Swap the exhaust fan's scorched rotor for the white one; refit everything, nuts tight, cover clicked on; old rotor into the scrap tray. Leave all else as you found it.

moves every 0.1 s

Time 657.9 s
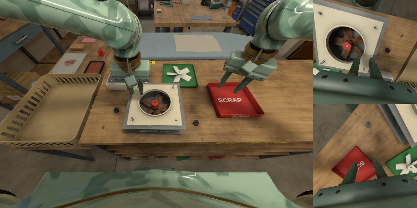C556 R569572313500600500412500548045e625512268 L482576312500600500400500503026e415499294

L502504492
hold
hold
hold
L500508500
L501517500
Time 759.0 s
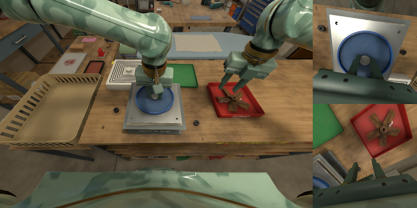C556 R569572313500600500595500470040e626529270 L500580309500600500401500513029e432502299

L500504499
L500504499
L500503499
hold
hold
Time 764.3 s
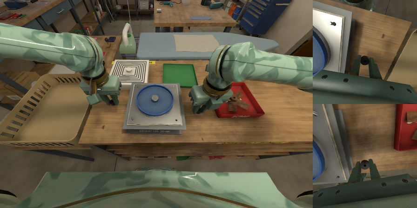C556 R543587298500600500599500511023e614539284 L457587307500600501400500501023e392509285

R481463529500455500500 L526460479499487500500
R478469533500455500500 L532468474499487500500
R475478537500454500500 L537479471500487500500
R473485540501454500500e464510521 L538488471500488499500
R472491541501455501500 L531498475500490499500
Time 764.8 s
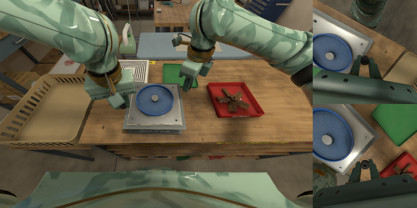C556 R531573316500600500559500581023e598536296 L473572294499600501402499478023e406492286

R473496539501458501500e463511516 L521505483499493499500
R479502531501466500500e471509511 L511505491499496499500
R486506521501476500500 L504502497
R494506510501488500500
R499503503501496500500
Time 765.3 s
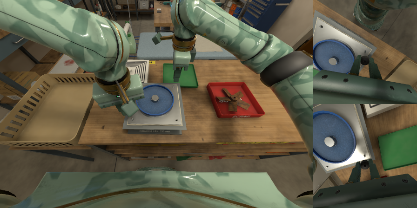C556 R522573329500600500510500599023e585541301 L478573289500600500404500471023e412490287

hold
R500500499
hold
hold
R498508500 L500509499
R497517500 L500518498
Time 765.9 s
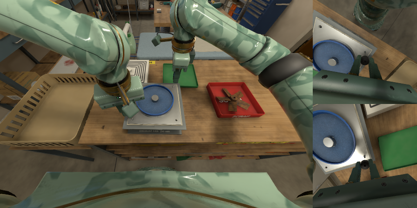C556 R522575330500600500510500600023e584542301 L478576289500600500404500472023e412491288

R497520500 L500521497
R498517500 L500517498
R499510499 L500510498
hold
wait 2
L501499500
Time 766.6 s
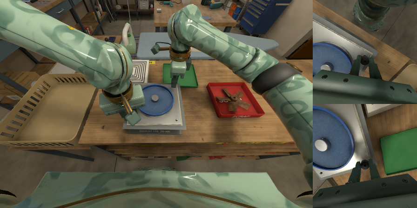C556 R521581330500600500510500599023e583548300 L478582288500600500404500472023e414494291

R500499500
R500500500 L501501500
R500503500 L500503500
R500505500 L500505500
R500506499 L500506500
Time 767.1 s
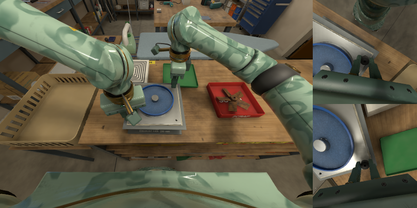C556 R521582330500600500510500599023e583549300 L479583289500600500404500472023e414495292

R500506500 L500507500
R500499500 L500500500
L500497500
hold
hold
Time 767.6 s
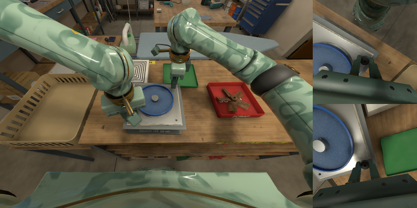C556 R521583330500600500510500599023e583549300 L479584289500600500404500472023e415495292

hold
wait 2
R501502500
R501504500
R500505499
R500505499
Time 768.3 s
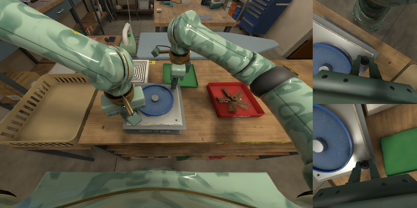C556 R521584330500600500510500599023e583550300 L479584289500600500404500472023e415495292

R500504499
R500502500
hold
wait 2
L500501500
L500502500
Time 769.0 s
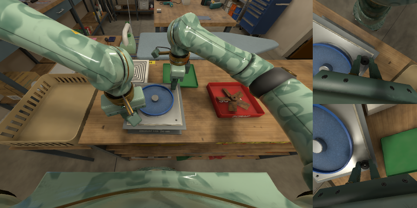C556 R521585330500600500510500599023e583551300 L479584289500600500404500472023e415495292

L500503500
L500503500
L500502500
L500502500
L500502500
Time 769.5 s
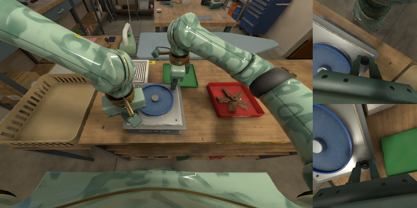C556 R521585330500600500510500599023e583551300 L479585289500600500404500472023e415496293

L500503500
hold
L500503501
hold
L500502500
hold
L499502501
L500502502
L501502501
L501502500
hold
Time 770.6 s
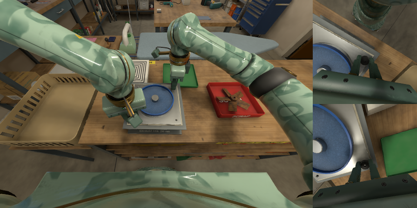C556 R521585330500600500510500599023e583551300 L479585289500600500404500472023e415496293

hold
L500502499
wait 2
L499502499
L498502500
hold
L499503501
L498503501
L498502502
L499502503
hold
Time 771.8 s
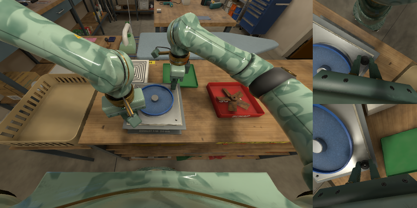C556 R521585330500600500510500599023e583551300 L479585289500600500404500472023e415496293

L500503503
hold
L501502503
L502502503
L502502502
hold
L502502500
L501502499
L500502499
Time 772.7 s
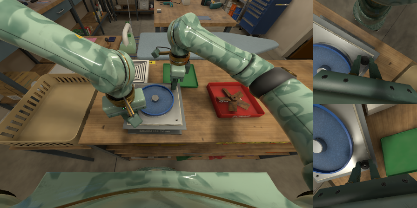C556 R521585330500600500510500599023e583551300 L479585289500600500404500472023e415496293

L498502498
L498502498500499500500
L497502498
L497502499
L498503499
L498503498
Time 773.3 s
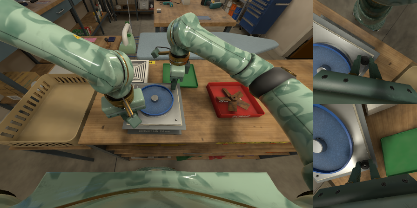C556 R521585330500600500510500600023e583551300 L478585289500600500404500471023e415496293

L496503497
hold
hold
R499499499 L499500499500500500500
hold
hold
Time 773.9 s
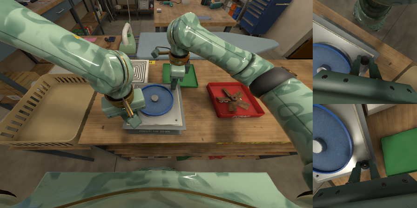C556 R521585330500600500510500599023e583551299 L478585288500600501404501471023e415496292

hold
hold
R499499499500525500500 L499500499500525500500
R499499499500550500500 L499500499499550501500
R499499499500562500500 L499500499499562501500
R499499499500562500500 L499500499500562500500
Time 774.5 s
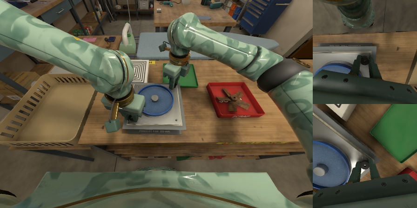C556 R521585330500600500570500571023e585545300 L478585288500600500407500537023e412502294

R499499499500562500500e504483501 L499500499500562500500
R499499499500563500500 L499500499500563500500
R499499499500563500500 L499500499500563500500
R499499499500562500500 L499500499500562500500e494523504
R499499499500562500500 L499500499500562500500
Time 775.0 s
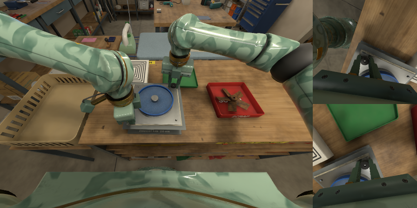C556 R521586330499600500595501468023e587536301 L478586289500600500493500600023e408514297

R499499499500562499500 L499500499500562500500
R498499499500563499500 L499500498500563500500e497525504
R498499499500563500500 L499500498500563500500
R498499500500563500500 L499500498500563500500
R498499500500562500500 L499500498500563500500
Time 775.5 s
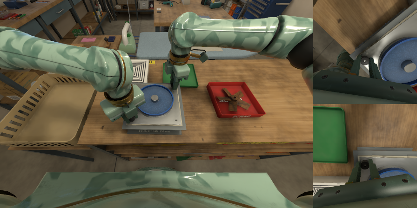C556 R521585329500600500512500401023e587525300 L478585288500600500587500549023e407524298

R498499500500562500500 L499500498500562500500
R498499500500563500500 L499500498500562500500
R498499501500563500500 L499500498500563500500
R498499501500562500500 L499500498499563500500e500525499
R499499501501562500500 L498500498499562500500
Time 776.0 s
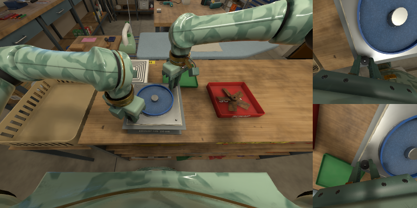C556 R521585329500600500416500446023e584515299 L478585289500600500582500443023e407536299

R499499501501563500500 L498500498500563500500
R499499501501563500500 L498501498499563500500
R499499502501563500500 L498501498499563500500e504525498
R499499502501562500500 L498501498500562500500
R500499502501554500513 L498501498499554500513
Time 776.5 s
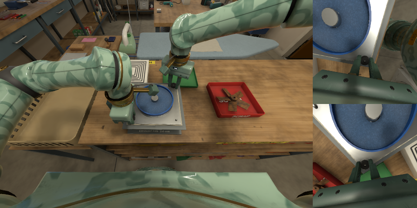C556 R520585329499600500410499543023e580504297 L478585289500600500496500400023e408548298

R500499502500512499500 L498501498499513500500
R499499500500467499500 L498501498500468500500e497490501
R500500499500443500500 L500499499500443500500
R501500499500438500500 L501499500500437500500
R500500499500437500500 L501499500500437500500e497477502
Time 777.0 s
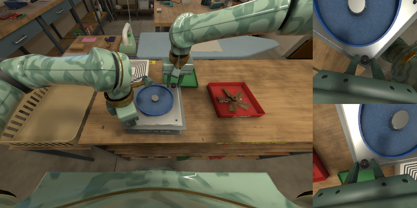C556 R521585330500600500400500500036e582509298 L478585288500600500539500408036e407543298

R499500499500437500500 L500499499500437500500
R500500499500437500500 L500499499500438500500
R500500500500438500500 L500499500500438500500
R500500499500438500500 L500499499500438500500e499480500
R500500499500438500500 L500499500500437500500
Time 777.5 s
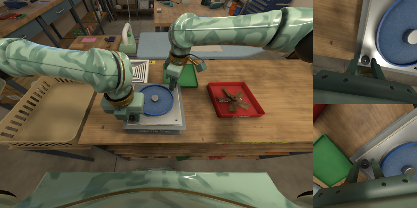C556 R521585330500600500457500410036e586520300 L478585288500600500600500496036e406531298

R500500499500437500500 L500500499499437500500
R500499499500437500500 L500500500499438500500
R500499500500438500500 L500499500500438500500
R500500500500438500500 L500499500500438500500
R499500499500437500500 L500499499500438500500e504482498
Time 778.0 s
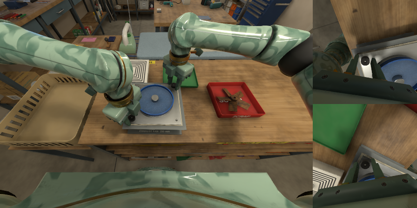C556 R521585330500600500563500422036e587530301 L478585288500600500547500588036e407519297

R500500499501437500500 L500499499500438500500
R500500499501438500500 L500499499500437500500
R500499500500438500500 L500499500500437500500
R499499499500438500500 L500500499499438500500
R499500499500438500500 L500500499499438500500
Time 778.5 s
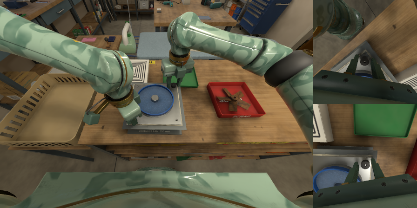C556 R521585329500600500594500534036e586540300 L478585288500600500432500573036e410508296

R500500499500437500500 L500499500500438500500
R500500499500437500500 L500499500500438500500
R500500499500438500500 L501499499500438500500e507480495
R500500499500442500500 L500499499500442500500
R500500500500463500500 L500499500500463500500
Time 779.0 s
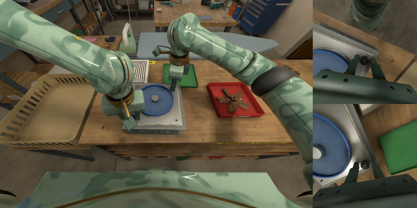C556 R521585330500600500523500597036e584550300 L478586288500600500401500483036e414497293

R500500500500485500500 L500500500500485500500
hold
hold
R500500499500526500464 L500500499500526500464
R500500499500551500500 L500500499500551500500
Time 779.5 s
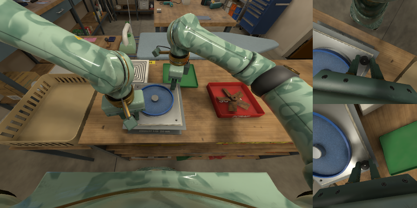C556 R521585330500600500532500595024e584550300 L478586288500600500400500493024e414497293

R500499499500562500500e506481502 L500500499500562500500
R500499499500563499500 L499500499500562500500
R500499499500563499500 L500500499500562500500
R500499499500563500500 L500500499500563500500
R500499498500563500500 L500500499500563500500
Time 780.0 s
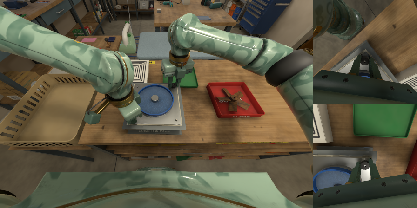C556 R521586330500600500599500512024e586539300 L478586288500600500450500587023e410508296

R499499498500563500500 L500500499500562500500e493526505
R499499498500562499500 L500500499500562500500
R499499498500562499500 L500500498500563500500
R498499499500563500500 L500500498500563500500
R498499499500563500500 L500500498500562500500
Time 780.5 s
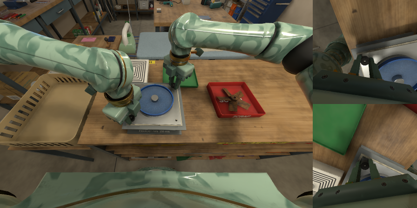C556 R521585329500600500554500416024e587528300 L478585288500600500557500582023e407520298

R498499499500562500500 L500500498500562500500
R498499500500562500500 L500500498500563499500
R498499500500563500500 L500500497499563499500
R498499500500563500500 L500500497499563500500e499525501
R498499501500562500500 L499500497499563500500
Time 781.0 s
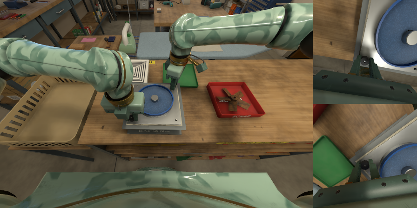C556 R521585329500600500457500410024e586518300 L478585289500600501600500496023e407531298

R498499501500562500500 L499500497499563500500
R498499502500563500500 L499500497499562500500
R498499502500563500500 L499500497499562500500
R499499502501563500500 L498500497499563500500e503525498
R499499503501562500500 L498500497499563500500
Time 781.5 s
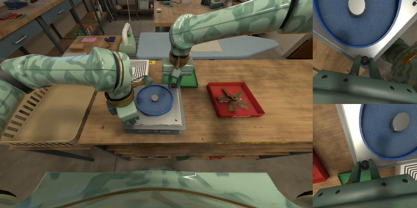C556 R520586329499600499401500511024e582508298 L478586289500600501529500404023e407543298

R500499503501562499500 L498500497499563500500
R500499503501555499512 L498500497499555500512
R500499503501513499500 L498500498499513500500
R500499502501467499500 L499500499500467500500e498490501
R501500500500442500500 L501500500500442501500
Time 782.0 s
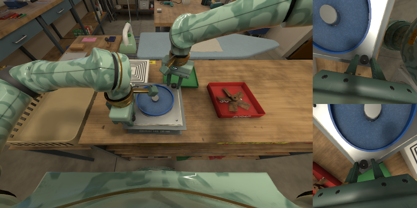C556 R521585330500600500410500543036e580504297 L478586288501600500496500400035e408548297

R501500499500438500500 L501500499500438501500
R500500499500438500500 L500499500500437500500
R499500499500437500500 L500499500500437500500e497479501
R500500499500437500500 L500499499500438500500
R500500499500438500500 L500499499500438500500
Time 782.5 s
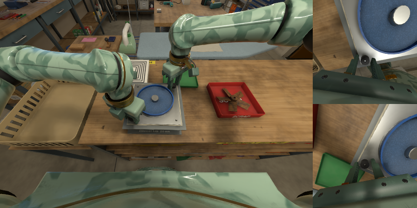C556 R521586330499600500423500437036e585516299 L478586288500600500588500453035e407536298

R500500499500438500500 L500499499500438500500
R500499500500438500500 L500499500500438500500
R500500500500437500500 L500500500500438500500e501481499
R500500499500437500500 L500500500500437500500
R499500499500438500500 L500499499500437500500
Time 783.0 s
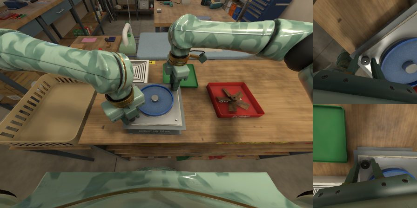C556 R521586330500600500534500406036e587526300 L478586288500600500573500568035e407525298

R499499499501438500500 L500499499500438500500
R500499500501437500500 L500499499500438500500
R500500499500437500500 L500499500500438500500e504482498
R500500499500438500500 L500499500500438500500
R500500499500438500500 L500500500499437500500
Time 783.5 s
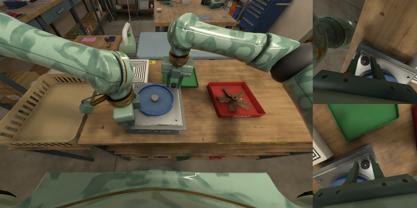C556 R521585329500600500600500490036e587536300 L478585288500600500471500596035e409513296

R500499500500438500500 L500499499500437500500
R500500499500438500500 L500499499500438500500
R499500499500437500500 L500499499500438500500
R499500499500437500500 L500500500500438500500
R500500499500438500500 L501500499500438500500e508482496
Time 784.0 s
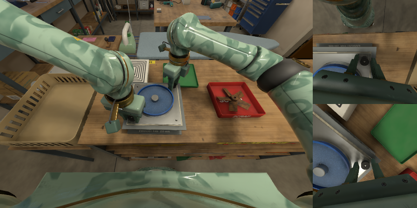C556 R521585329500600500552500586036e585545300 L478586288500600500401500515035e413501294

R500500499500442500500 L501499500500442499500
R500500500500463500500 L500499500500462499500
R500500500500485500500 L499500499500485500500
hold
hold
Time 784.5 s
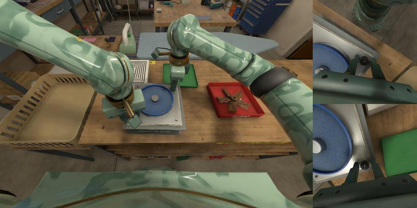C556 R521586330500600500509500600036e583551299 L478586288500600500404500470035e415497293

R500499499500526500464e501495501 L500499500500525500464
R500500499500550500500 L500499500500550500500
R500500500500562499500 L500500500500562500500
R500499500500562500500 L500500499500563500500
R500499499500563500500 L500500499500562500500
